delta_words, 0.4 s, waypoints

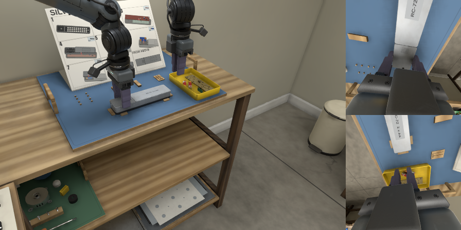R 36 421 844, 0 100 0, -56 0 83, 20. L -153 480 723, 0 100 0, 55 0 -83, 53. Base. Camera 530, 2 60 80, 100 -4 0

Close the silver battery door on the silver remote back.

R right 0 L down 2 open 15
